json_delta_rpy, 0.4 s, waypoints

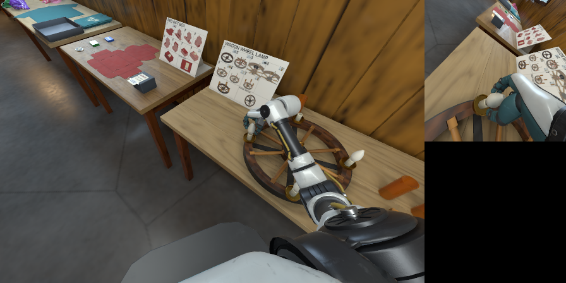R 513 -386 914, 0 -1 -100, 95 31 0, 37, tips 14 21 124, 24 72 125, 7 73 125, -10 39 64, -22 39 59. Base. Camera 66 -31 1503, 58 -21 -78, -34 -94 0

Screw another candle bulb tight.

{"arm": {"position": {"x": 0.2, "y": -0.7, "z": 0.3}, "rotation": {"roll": 0.4, "pitch": -0.1, "yaw": 47.6}, "thumb": {"thumb_x": 0.2, "thumb_y": 0.1, "thumb_z": 0.0}, "index": {"index_x": 0.0, "index_y": 0.1, "index_z": 0.0}, "middle": {"middle_x": 0.0, "middle_y": 0.1, "middle_z": 0.0}, "ring": {"ring_x": 0.0, "ring_y": 1.1, "ring_z": 1.3}, "little": {"little_x": 0.3, "little_y": 0.0, "little_z": 0.2}}, "base": {"forward": 0.0, "left": -0.1, "turn_left": 0.0}}
